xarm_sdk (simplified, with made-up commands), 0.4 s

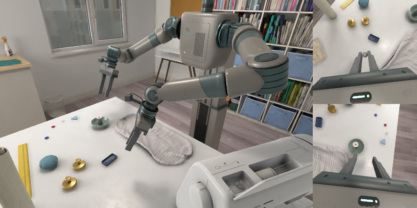R 591 -288 171, 41 9 -91, 21 -98 0, 61. L 685 214 153, 34 -25 -91, -58 -81 0, 22. Camera 947 741 654, -53 -71 -47, -81 59 2
right.set_servo_cartesian([591.3, -288.4, 171.5, -180.0, -24.8, 12.0])
right.set_gripper_position(403)
left.set_servo_cartesian([685.1, 214.1, 153.4, 179.9, -24.9, -35.8])
left.set_gripper_position(144)

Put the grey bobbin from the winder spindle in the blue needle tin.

right.set_servo_cartesian([591.4, -288.8, 171.5, -179.9, -24.8, 12.0])
left.set_servo_cartesian([713.8, 146.2, 105.4, 180.2, -24.9, -55.3])
left.set_gripper_position(112)
